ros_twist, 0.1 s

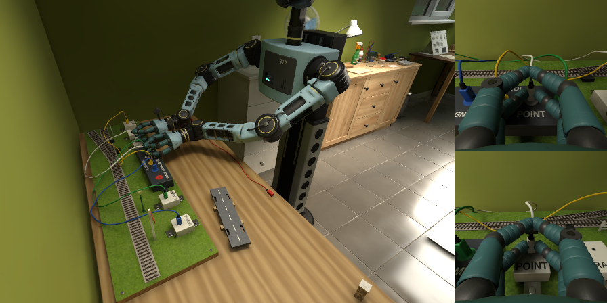R 689 -204 78, 99 1 -14, 1 -100 -2, 0, tips 19 -2 130, 19 7 132, -19 11 130, -19 -10 130. L 677 -58 86, 99 1 -14, 1 -100 -2, 0, tips 19 3 131, 19 -6 132, -19 -10 131, -19 11 131. Base. Camera 818 783 605, -43 -72 -55, -87 50 3

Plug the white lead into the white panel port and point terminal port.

right_twist: {linear: {x: -0.006, y: -0.001, z: 0.000}, angular: {x: 0.00, y: 0.00, z: 0.00}}
right_gripper: {position: 0.000}
right_thumb: {thumb_x: 0.000, thumb_y: -0.166, thumb_z: 0.070}
right_index: {index_x: 0.000, index_y: 0.215, index_z: 0.125}
right_middle: {middle_x: 0.000, middle_y: 0.186, middle_z: 0.110}
right_ring: {ring_x: 0.000, ring_y: -0.186, ring_z: 0.110}
left_twist: {linear: {x: -0.008, y: 0.003, z: 0.000}, angular: {x: 0.00, y: 0.00, z: 0.00}}
left_gripper: {position: 0.000}
left_thumb: {thumb_x: 0.003, thumb_y: 0.166, thumb_z: 0.074}
left_index: {index_x: 0.000, index_y: -0.220, index_z: 0.130}
left_middle: {middle_x: 0.000, middle_y: -0.195, middle_z: 0.120}
left_ring: {ring_x: 0.000, ring_y: 0.191, ring_z: 0.115}
cmd_vel: {linear: {x: 0.000, y: 0.000}, angular: {z: 0.00}}
